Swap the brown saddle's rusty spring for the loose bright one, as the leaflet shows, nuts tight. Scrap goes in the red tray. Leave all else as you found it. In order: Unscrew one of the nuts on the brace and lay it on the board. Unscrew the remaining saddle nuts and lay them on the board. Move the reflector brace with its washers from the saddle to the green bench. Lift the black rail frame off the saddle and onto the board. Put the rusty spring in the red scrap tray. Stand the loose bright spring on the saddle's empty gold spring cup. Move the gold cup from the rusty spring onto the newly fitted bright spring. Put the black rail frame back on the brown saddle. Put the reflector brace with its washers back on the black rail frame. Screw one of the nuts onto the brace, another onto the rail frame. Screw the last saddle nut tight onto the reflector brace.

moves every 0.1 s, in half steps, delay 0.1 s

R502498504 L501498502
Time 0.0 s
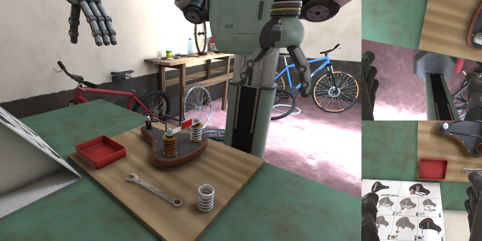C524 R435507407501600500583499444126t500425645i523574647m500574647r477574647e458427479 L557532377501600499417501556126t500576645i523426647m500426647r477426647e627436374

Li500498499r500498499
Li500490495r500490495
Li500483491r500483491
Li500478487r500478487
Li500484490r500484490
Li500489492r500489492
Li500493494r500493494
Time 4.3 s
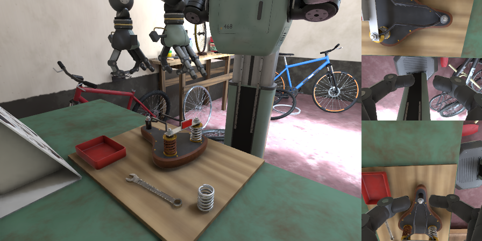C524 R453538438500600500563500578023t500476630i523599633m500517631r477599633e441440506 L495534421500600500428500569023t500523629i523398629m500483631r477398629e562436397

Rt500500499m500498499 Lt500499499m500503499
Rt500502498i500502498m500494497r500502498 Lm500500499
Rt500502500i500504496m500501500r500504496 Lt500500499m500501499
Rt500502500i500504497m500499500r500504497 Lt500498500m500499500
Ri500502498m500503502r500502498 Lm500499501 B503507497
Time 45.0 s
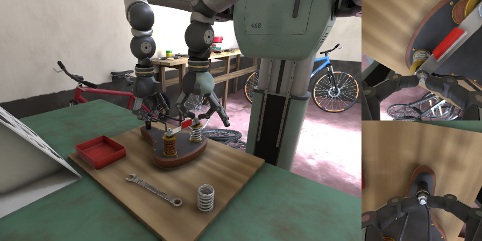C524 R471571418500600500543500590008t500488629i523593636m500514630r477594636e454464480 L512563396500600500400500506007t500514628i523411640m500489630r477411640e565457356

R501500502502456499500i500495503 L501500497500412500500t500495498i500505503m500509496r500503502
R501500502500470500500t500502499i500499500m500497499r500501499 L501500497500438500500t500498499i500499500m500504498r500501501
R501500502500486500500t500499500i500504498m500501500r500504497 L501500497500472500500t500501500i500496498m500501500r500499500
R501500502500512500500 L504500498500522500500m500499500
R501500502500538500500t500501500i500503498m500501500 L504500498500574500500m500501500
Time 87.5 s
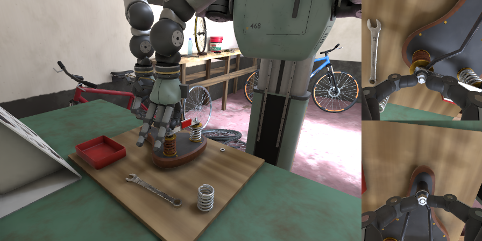C524 R471571418500600500552500585010t500487629i523602629m500514631r477602629e454464480 L493563376500600500545500589009t500514629i523400632m500487631r477402634e558451368

R503498501500494500500t500501500 L504500500500466500500t500499498i500499499m500507497r500497498
R503498501500488500500t500500499i500499501m500495498r500499501 L503500501500436500500i500501501r500499499
R503500501501482502500t500501498i500497503m500493497r500496504 L503498501500408500500t500498498i500502502r500501500
R503498501501480502500i500496504r500495504 L503498501500394500500i500502501r500502501
R503498501500480500500i500494505m500495498r500494505 L503500501500392500500r500505503
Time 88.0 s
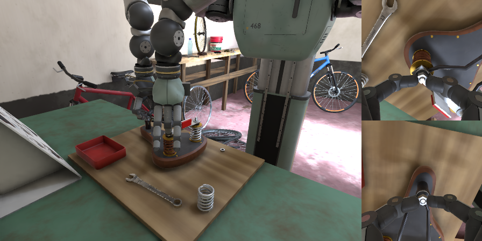C524 R471571418500600501543500590008t500488629i523601630m500513630r477601631e454463480 L493563376500600500491500600008t500514629i523402634m500488631r477403633e559454365

R503500501500480500500t500502499i500494505 L501500502500394500500i500501501r500505504
R502500499500480500500t500503499i500495504m500495498r500494504 L501500502500392500500t500496498i500505504m500506497r500505504
R502500499500480500500t500504498i500494504m500494497r500494505 L500498500502392499500i500507505m500507496r500505503
R503500501500482500500i500495504m500493497r500493504 L500498500501392497500t500495498i500504503m500508496r500507504
R503500501500482500500t500505497i500495504m500492496r500493504 L500500500499402498500i500503502m500509495r500506504
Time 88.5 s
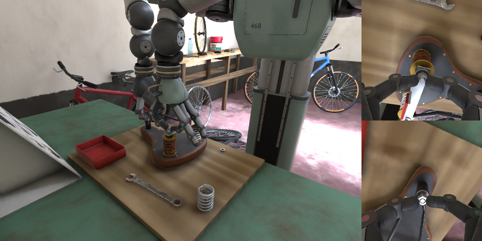C524 R471571418500600500525500597008t500488628i523593637m500513630r477593637e454463480 L493563376500600501411500545008t500514628i523408638m500488631r477410638e560463360

R503500501500484500500t500504498i500495503m500493497r500498501 L502500499500414500500i500503502r500505503
R503500501500490500500t500502499i500499500m500497499r500503499 L502500499500442500500t500498499i500502501m500504498r500499500e498508501
Rt500499500i500503498m500501500r500503499 L502500499500476500500t500501500i500499500m500501500r500497498
R503500501500516500500r500503499 L502500499500528500500i500498499m500499500
R503500501500540500500t500499500i500503498m500501500e500500496 L502500499500578500500m500501500
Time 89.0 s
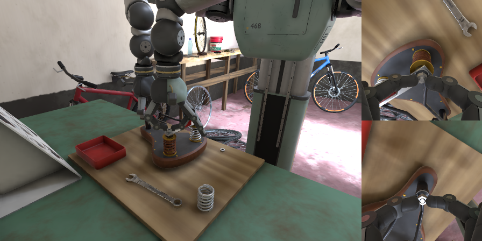C524 R471571418500600500517500598008t500487628i523592638m500513630r477591638e454463480 L493563376500600500400500495008t500514628i523410639m500488631r477412640e560467359

R503498501500552500500 L503500501498606501500m500499500
R503498501498554501500t500498500m500502500r500501499 L503498501499610503500t500502500m500499500
R503498501498556501500r500502498 L504498500501612502500t500503500m500498500
R502498499500554500500r500503498 L504498500501610502500t500503500i500499499
R502498499500554500500t500498500i500503498r500505496 L503498501499610503500
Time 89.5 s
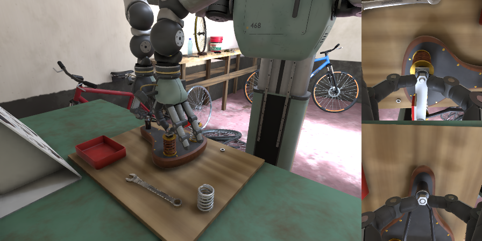C524 R471571418500600500562500579012t500486628i523593637m500515630r477590640e454464481 L493564376500600500440500580013t500516628i523409638m500486631r477411639e560460362

R504498500500554500500t500501500i500510492m500500501r500513489 L504498500499612503500t500499501i500489491m500501500r500487490e496486513
R503498501500554500500t500504500e500504496 L504498500500612500500t500495501m500505500
R502498499500554500500 L504498500500608500500
R502498499500540500500t500504501 L503498501501578502500t500495500m500501500
R503498501500520500500t500503501 L503500501501536502500t500499499m500503498r500499499
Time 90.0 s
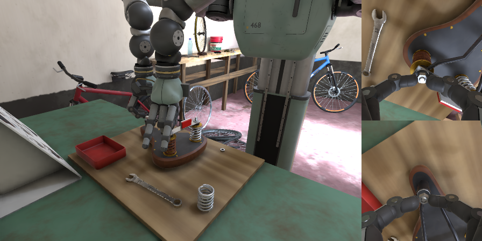C524 R471571418500600500592500540010t500488628i523602630m500516631r477597634e454466481 L493563376500600500536500593010t500514630i523400631m500487632r477399630e559453366

Rt500503500 L504500500500510500500t500498498i500501500m500506496r500502502
R504500500500502500500t500500499m500497498 Li500503502m500507496r500504503
R504500500500494500500t500501498i500498502m500494497r500502498 L503500501500484500500i500503503r500504504
R505498502501482502500i500496503r500501499 L503500501500464500500i500501501r500505504
R503498501501468502500i500495504r500499500 L503498501500436500500r500505504
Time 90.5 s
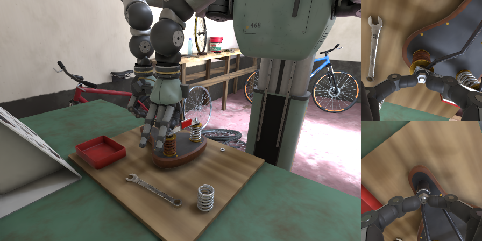C524 R471571418500600500593500538008t500489629i523602630m500515630r477597634e453466481 L493564376500600500536500593009t500514629i523404635m500487631r477401632e559452367

R503500501500454500500i500496503 L503498501500410500500r500506505
R503500501500448500500t500503498i500494505m500495498r500500499e502494495 L501500502500398500500
R501500502500446500500t500504498i500494505r500501499 L501500502500394500500t500497499i500501501r500504503
R501498502500446500500i500494505m500494498r500501499 L503500501501394497500m500505498r500500499
R501498502501448502500t500505497i500497502m500493497r500501499 L503500501501394497500
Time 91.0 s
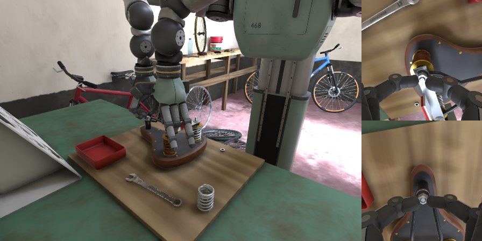C524 R471571418500600500567500574008t500489628i523594636m500514630r477592638e454465481 L493563376500600500452500588008t500514628i523403635m500489630r477408638e560458362

R503500501501448502500t500505497i500498501m500492496r500501500 L503500501499392498500r500500499
R503500501500446500500t500506497i500499501m500491496r500501500e503490492 L502500499500392500500r500502501
R501500502502450499500i500499500r500500499 L502500499500402500500
R501500502500458500500t500505497i500502499m500492497 L502502499500416500500t500498499m500504499r500501501e498508501
R501500502500472500500t500502499i500501499m500497499 L502502499500442500500t500499499m500502499
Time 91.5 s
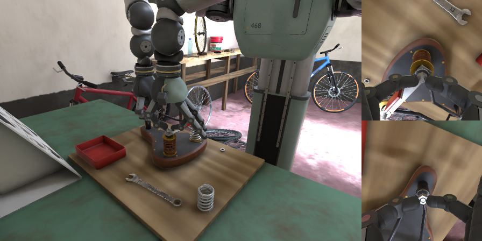C524 R471571418500600500525500597007t500489628i523587641m500514630r477589640e454463480 L493563376500600500401500511008t500514629i523404635m500488630r477409637e561467359

R501500502500486500500t500499500i500502499m500500499r500503498 L502500499499472498500t500501500m500500501r500499499
Rm500501500 Lm500499500
Rt500499500m500502500 L502502499500498500500t500501500
Rt500498500 Lt500502500m500498500
Rt500497500m500503500 Lt500503500m500497500
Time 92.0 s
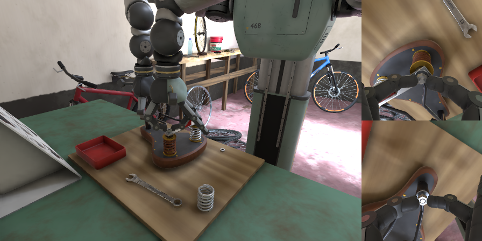C524 R471571418500600500515500599009t500488628i523588641m500514630r477588641e454462480 L493564376500600500400500491009t500514629i523404635m500487630r477408637e560467359

Rt500491501i500504497m500506500r500505497 L503498501t500506500i500498499m500493500r500497498
Rt500492500i500507495m500505500r500508494 Li500496497m500493500r500494497
Ri500512491m500503500r500506495 Li500495496m500495500r500492494
Rt500497500i500510492m500501501r500507495 Lr500494495
R503498501500510500500i500506495r500508493 L503498501500522500500i500496496m500500501r500496497
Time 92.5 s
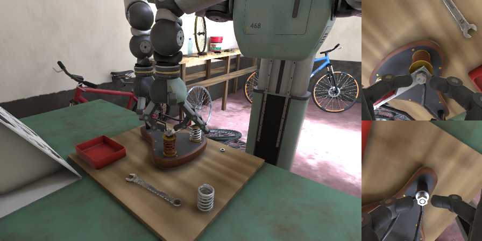C524 R471571418500600500516500599022t500480629i523594636m500520630r477594636e454462480 L493564376500600500400500491022t500520628i523401632m500480630r477401632e560467359

R503498501500532500500i500505495 L504498500501566502500
R503498501500548500500t500504500i500505495m500497500r500505495 L504498500501598502500t500496501m500502501r500495495
R503498501501554502500t500501500m500499499 L504498500499612503500t500499501m500501500
R503498501499556503500t500503499i500501499m500496498r500500501 L504498503499612503500t500497499i500497497m500504498r500498498
R503498501498556501500t500502500i500501499m500498500r500501499e501502497 L504498500498610501500t500501500i500496496m500501500r500497497
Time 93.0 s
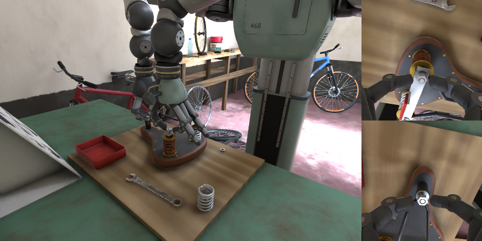C524 R471571418500600501550500587020t500481629i523602629m500518630r477602629e454464480 L493564376500600500420500561020t500519629i523402633m500481631r477401632e560462361

R503498501500554500500t500501500m500498500r500501500 L504498500500612500500m500501500
R504498498500554500500t500502499i500499501m500495498r500497503 L503498501501612502500t500499499i500497497m500503499r500497497e496484513
R504498498500556500500t500501500i500501500m500498500r500501500 L504498498501612502500t500500501i500496496m500501500r500496496
R503498501500554500500t500504501m500496501 L504498500501610502500t500496500m500504500
R503498501498544501500t500504501m500502502 L505498502499590503500t500496501m500504501
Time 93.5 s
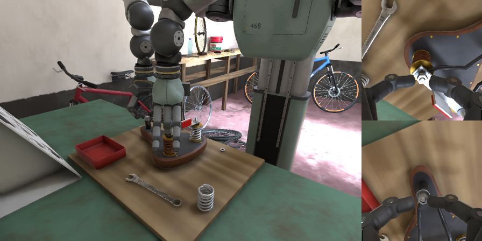C524 R471571418500600501586500550015t500482628i523603629m500515629r477602630e454465481 L493564376500600500513500599017t500519629i523403634m500484630r477402633e559455365

R503498501498526501500m500502501 L503498501498550501500t500495500
R502500499500512500500t500504500 L502498499500518500500t500496500m500505500
R502500499t500504500 Lt500496500m500500499
R503498501500482500500t500504500 L504500500500492500500t500499500m500499500
R503498501500444500500t500504500 L504500500500474500500t500499498m500504498r500496496
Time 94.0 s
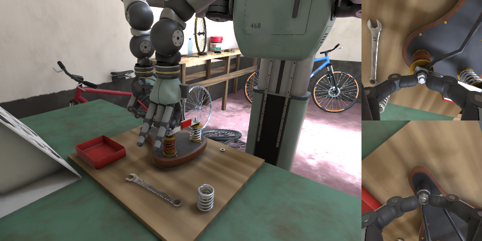C524 R471571418500600500593500535011t500488629i523603629m500516631r477601631e454466481 L493563376500600500544500590009t500514629i523403634m500487631r477402633e559451368

R503498501500414500500t500499500m500499500e503488492 L503498501500448500500t500499498i500498498m500506497r500498498
R504498500500402500500t500501498i500499501m500495498r500501499 L503498501500420500500i500499499m500507497r500499500
R504498500501400502500i500497503r500498501 L503498501500400500500t500498499i500501500r500501500
R504498500501402502500t500502498i500495504m500495498r500497502 L503500501500394500500
R504498500502414499500i500495504r500497502e504488489 L503500501502392499500i500499500r500503502
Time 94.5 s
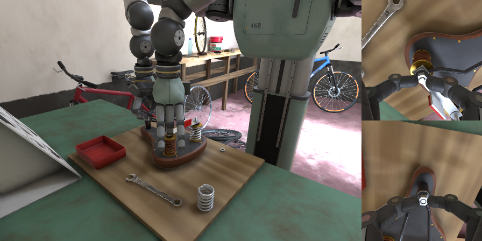C524 R471571418500600500538500592009t500488628i523601630m500515630r477599633e454464481 L493563376500600500479500598008t500514628i523406636m500488630r477404634e559455364

R504496503502442499500 L503500501502392499500t500496498i500499499m500507497r500506504
R501494502500462500500t500503499i500495504r500502499 L503500501499392498500i500499500m500508497
R503492501500472500500t500504498i500495504m500497499 L502500499499394498500t500495497i500503502m500509496r500507504
R503492501500482500500t500505498i500494504m500496499r500502499 L500500500502398499500i500505503r500507504
R503496501501492502500t500505497i500496503m500495497r500499501 L502500499502408499500t500494497i500504503m500510495r500506504
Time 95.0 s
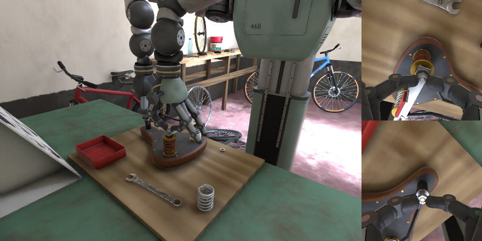C524 R471570418500600500493500600006t500488629i523594636m500512629r477595635e454461480 L493563376500600500406500535008t500514628i523407638m500488630r477411639e560464360

Rt500505498i500496503m500495498r500497502 L502500499499428498500t500497498i500498499m500506497r500502501e496506504
R503498501i500495503m500495498r500496502 L502500499499462498500t500499500i500494496m500501500r500497498
Rt500499502i500511491m500501503r500509492 L502500499500484500500t500501500m500499500r500496497
Rt500501502m500499503
Ri500513490m500498503r500510492 Lt500502500m500499500r500498499
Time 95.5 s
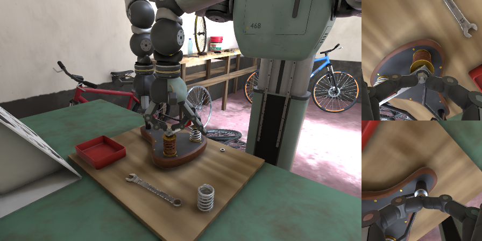C524 R471570419500600500491500600000t500492628i523593637m500508629r477596635e455461480 L493563376500600500400500491009t500514628i523408638m500488630r477411639e560467359

Rt500502501m500496501 Lt500503500i500499499m500498500
Rt500501499m500498499r500501499 L503498501500500500500t500505500m500495500
Rt500504497i500497502m500494496r500497503 Lt500505500i500495496m500492500r500494496
Rt500506496i500494505m500491494r500494505 Li500492494m500494500r500492495
Rt500507496i500494505m500490494r500494505 Lm500497500r500490493
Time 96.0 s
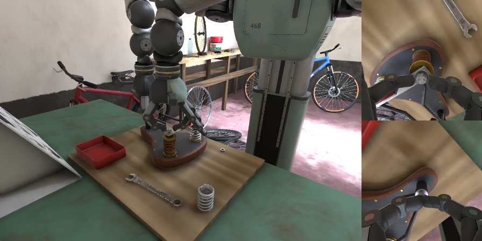C524 R471570418500600500491500600000t500493629i523601631m500507630r477602630e455461480 L493563376500600500400500491019t500519628i523407637m500482630r477408637e560467359

Rt500506497i500496504m500491495 Li500493494r500493494
R503498501500498500500t500499498i500499500m500498497r500500499 Lt500501501i500495496r500496496
Rt500490501i500504497m500507500r500504497 Lr500497497
Rt500486502i500506495m500513501r500506495 Li500498498
Rt500486502i500506495
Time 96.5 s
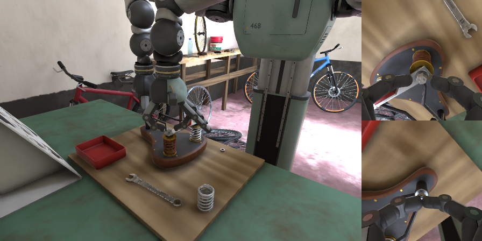C524 R471570419500600500490500600001t500490628i523599633m500509629r477599632e455461480 L493563376500600500400500491023t500521629i523398630m500480631r477399630e560467359

R503498501500502500500t500491501 Li500498498
R503500501t500500499m500499500
R504504498t500501499i500502498m500499500
R504506498
hold
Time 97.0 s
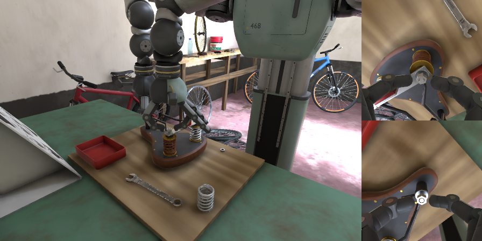C524 R471570418500600500491500600018t500482629i523601631m500517631r477602629e454461480 L493563376500600500400500491023t500521629i523399631m500480631r477398629e560467359

hold
R503498501
hold
R503498501500506500500t500497500m500503500 L504498500500514500500
R505498502498528501500 L503498501498556501500
R507498501498546501500t500502500i500502498m500498500 L503498501499594503500t500497500i500498498m500502500
R505498502500554500500t500502500i500501499m500496499r500499501 L504498503499610503500t500499500m500501500
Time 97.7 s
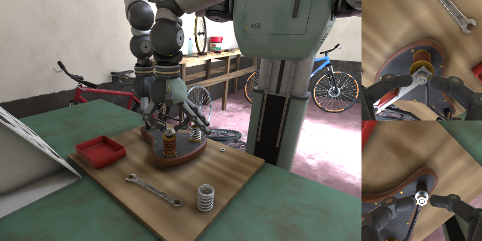C524 R471571418500600500500500600021t500480629i523601631m500519631r477602629e454462480 L493563376500600500400500509023t500521629i523399631m500480631r477398629e560465359

R504498503500556500500t500501500i500502498m500499500r500501500 L505498502499612503500t500498499i500499499m500504499r500501501
R503498501500556500500t500502500m500498500 L504498500501612502500t500499500i500498498m500502500r500499500
R503498501500554500500i500502498m500497499r500499501e499502498 L504498498500610500500t500500499m500501500
R502498499500554500500t500499500m500499500r500499500 L504498498498612501500t500497499i500499499m500504499r500502502e495482516
R504498498498554501500t500502500i500503497m500497500 L503498501499612503500t500499500i500497497m500502500r500501500
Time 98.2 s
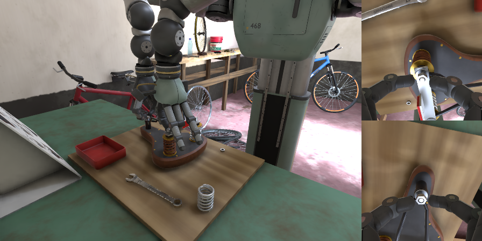C524 R471571419500600500550500587016t500482629i523600632m500516630r477602630e454464481 L493563376500600500457500590019t500519629i523400632m500483630r477397629e559457363

R504498500498554501500t500504500i500503497m500496500 L504498500501610502500t500496500i500497497m500504500
R503498501500548500500 L504498500500600500500t500496501m500504501r500499499
R504498503500526500500t500505500m500495500 L503498501500560500500
R503498501t500504500m500501500 L503498501501522502500t500496500m500500501
R502498499500498500500t500500499m500498499 L504498500501506502500t500496500m500499500
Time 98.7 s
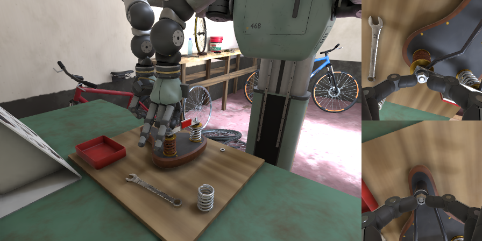C524 R471571419500600500581500559009t500485629i523599632m500512631r477598633e454466481 L493563376500600500543500590011t500515629i523401632m500487631r477398629e559451368

R502500499500484500500t500502498i500501499m500495497r500502498 L504498500500496500500t500498500
R503500501500444500500t500501498i500499500r500501500e502490495 L503500501500478500500t500500499i500497498m500505498r500501501
R503498501500408500500t500502499i500499501r500499500 L503500501500454500500t500499498i500500499m500508497r500504504
R503498501503394501500i500499500 L502498499500424500500i500501501r500506505
R502498499501402502500i500501499r500497502 L503498501500402500500i500504503r500506505
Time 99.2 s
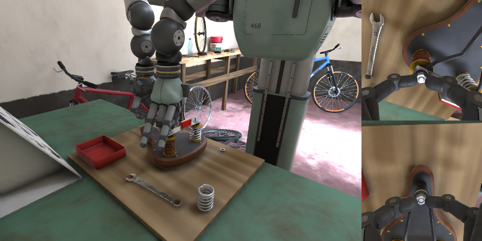C524 R471571419500600500554500584008t500486628i523596635m500511630r477597634e454464481 L493563376500600500529500596009t500514629i523400631m500487631r477398630e559452366

R504496498500428500500r500495504e503490492 L503500501500392500500t500497498i500506505m500505497
R504494500500456500500i500496503r500496503 L501500502502390499500i500505504m500506497r500505503
R503494501500470500500m500494497r500495504 L501498502501392497500t500496498i500505504r500505504
R502492499500478500500t500504498i500494504m500493497r500495503 L500498500501392497500i500505503m500507496r500507504
Ri500495503m500492496r500494503 L500498500500394500500t500495498i500504503m500509496r500507504
